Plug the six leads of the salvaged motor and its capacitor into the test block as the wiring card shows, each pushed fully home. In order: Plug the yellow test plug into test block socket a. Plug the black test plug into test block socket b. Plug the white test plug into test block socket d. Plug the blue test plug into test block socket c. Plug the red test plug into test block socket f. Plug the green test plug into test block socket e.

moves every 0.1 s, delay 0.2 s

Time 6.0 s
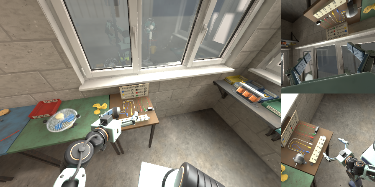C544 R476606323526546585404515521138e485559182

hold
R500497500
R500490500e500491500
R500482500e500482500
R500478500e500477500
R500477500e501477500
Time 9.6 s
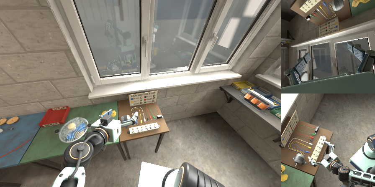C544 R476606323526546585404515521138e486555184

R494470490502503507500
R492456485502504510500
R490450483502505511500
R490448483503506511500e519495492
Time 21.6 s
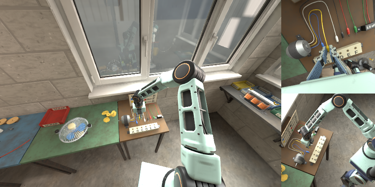C544 R494683364502600507599497512012e545550328

R490495491516501501500
R490497490515501501500e468488487
R490498489516501501500e483499496
R490500490517501501500
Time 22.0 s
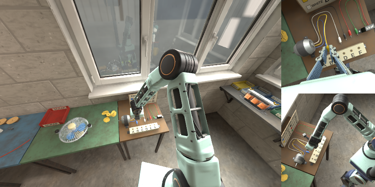C544 R491680360500595532599496511012e528536319

R488501489518501502500
R487502487519501502500
R488504486519501502500
R490506485518501502500
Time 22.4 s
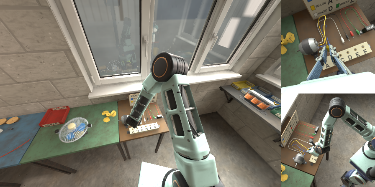C544 R486680354499584555600496509012e522539320

R492507485518501502500
R493507485518501501500
R494508484517501501500e462553505
R497507486515501501500
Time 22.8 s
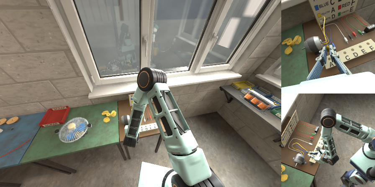C544 R482683347497566575600497507012e509554326

R499506488512500501500
R499504492508500500500
R500502496
hold
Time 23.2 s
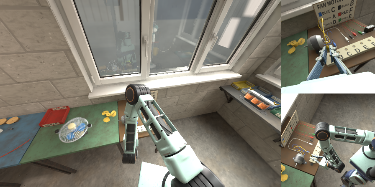C544 R481686341496550587600498506012e495574326

R500500501500500500500
hold
R500500500
hold
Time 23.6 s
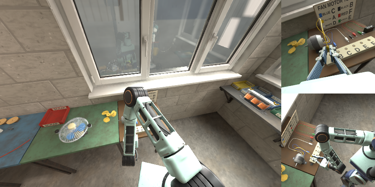C544 R480686341496548588600498506012e493577326

R501503499502500500500
R501505498504500500500
R500507498504500500500
R500507499503500500500
R500506499
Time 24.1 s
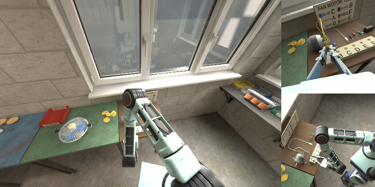C544 R481687341496546589600497505012e491581325

R500506499
R500505500
R500504501
R500504500
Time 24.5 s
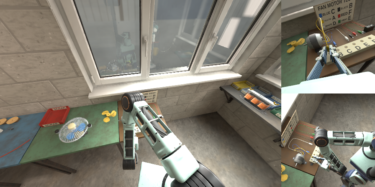C544 R481690340496543590600497505012e489585325

R500504500
R500503500499500500500
hold
R500502499
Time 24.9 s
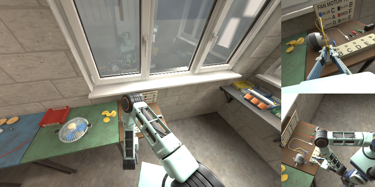C544 R481691341496543590600497505012e489587325

hold
hold
R500503499
R500505499
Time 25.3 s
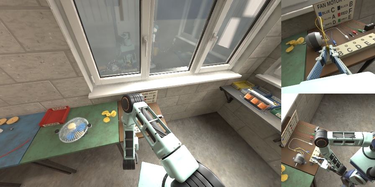C544 R481692341496543590600497505012e489587325

R500507499498500500500
R500508499
R500509499
R500509499
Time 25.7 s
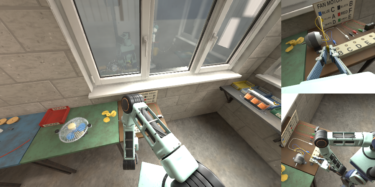C544 R481693341496543590600497505012e489588325

R500508499497500500500
R500509499
R500510499
R500510499496500499500
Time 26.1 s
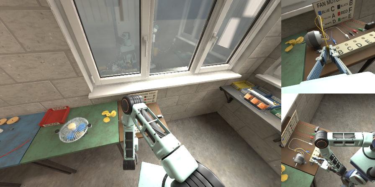C544 R480694341496543590600498505012e488589325

hold
hold
hold
R500504500498500500500
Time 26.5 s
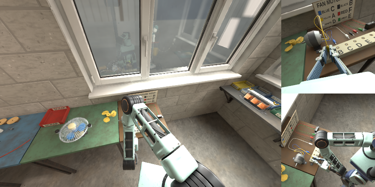C544 R480694341497543590600497505012e488589325

R500500500499500500500
R500499500
R500499500500500500500
hold
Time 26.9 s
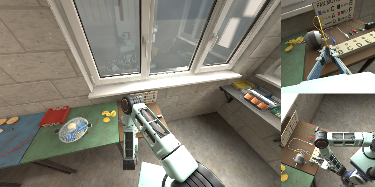C544 R481694340497543590600498505012e488589324

hold
R500499500500500500510
R500499500500500500508
hold
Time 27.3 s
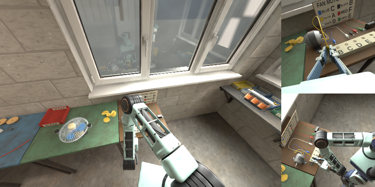C544 R481694340496543590600498505012e489589324

hold
hold
hold
R501494493496500499500
R502488488491499498500
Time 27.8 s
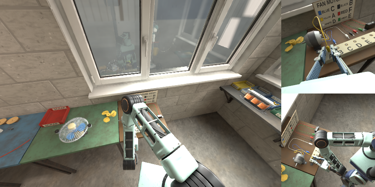C544 R481694340496543590600498505020e489589324

R507486490486498498500
R514488495483498498500
R519491501481499498500e546446508
R521494506480499497500
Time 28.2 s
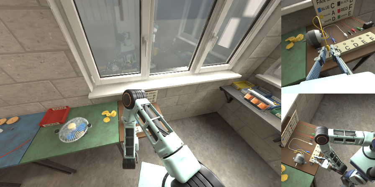C544 R482689337496554584600496507020e493578326

R522496511481498497500
R522497513481498497500
R522497514480498497500
R520497515480498498500
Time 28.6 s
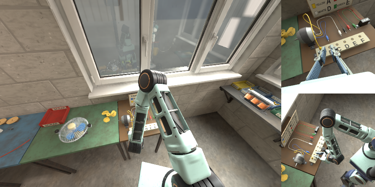C544 R491686339497575566599494511020e513555327

R519498516480498498500
R517499515481498498500
R511499511486499498500
R505499507491499499500
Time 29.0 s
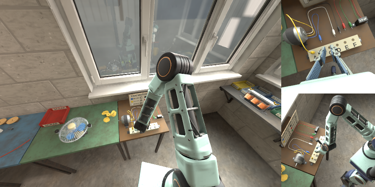C544 R500685346500591541599493515020e527537320

R506502503493499499500
R505501504494499499500
R502503506495499500500e443503483
R502501507495500500500e428511475
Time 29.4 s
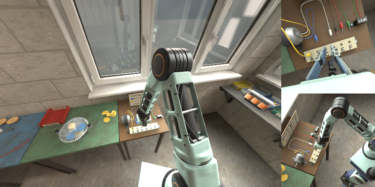C544 R504685350501597525598494518020e520532314

R505499512492499499500e428523477
R513499515486499497500
R516503519482498496500
R517508520481498496500
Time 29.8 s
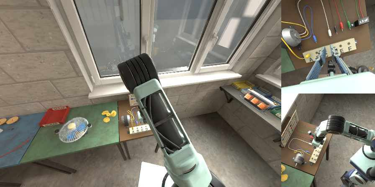C544 R506685353501599516598496520020e493537306

R514511519481498497500
R512513518481498498500
R509514519482498498500
R507514518483499498500
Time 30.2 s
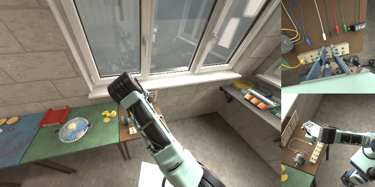C544 R512688362506599488597497524020e486556313

R503513516487499498500
R500511515491499499500
R498507511495499500500
R498504505
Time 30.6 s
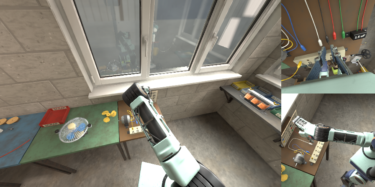C544 R515694369511592463597499526020e493577326

R499501501
hold
hold
R500501501
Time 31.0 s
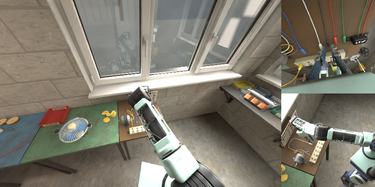C544 R515696372512590459596500527020e497584329

R501503502
R501506503
R500508504
R500507505
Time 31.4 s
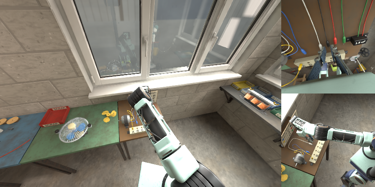C544 R515696373512590459596500527020e497584329

R500506506
R499504505
hold
hold
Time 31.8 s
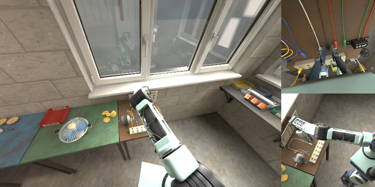C544 R515699375512590459596500527020e499588330

R500500500501501500480
hold
R500500500500500500500
hold
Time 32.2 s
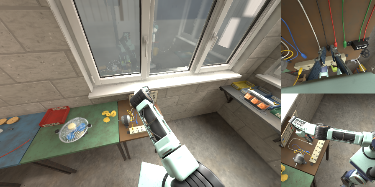C544 R515700375511591459596500526020e499589330

hold
hold
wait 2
R499489499504500501500e489483494
R499478498508501501500
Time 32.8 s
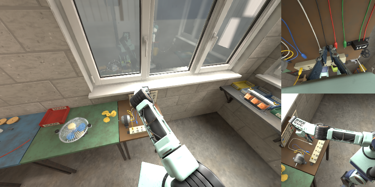C544 R515700375511591459596500526012e499589330

R497473496513502501500
R496475494516502501500
R494477492517503501500
R492479491517503501500
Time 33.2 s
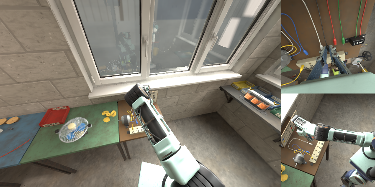C544 R514693374509595470597499525012e493575325

R491483490517503502500e487459470
R490486490517503502500e492462471
R489489489518503501500
R488491489517502501500
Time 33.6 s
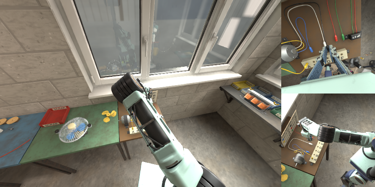C544 R511684371505600496598496520012e486554313

R490494491513502501500
R494497494508502501500
R495499495506501501500
R495501494506501501500
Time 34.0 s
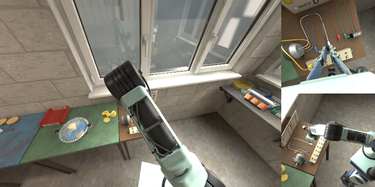C544 R506679366503598521599494515012e488539304

R496500494507501500500
R498502492505501500500e572486526
R497498495506501501500e575494526
R493495499507500502500e552500517
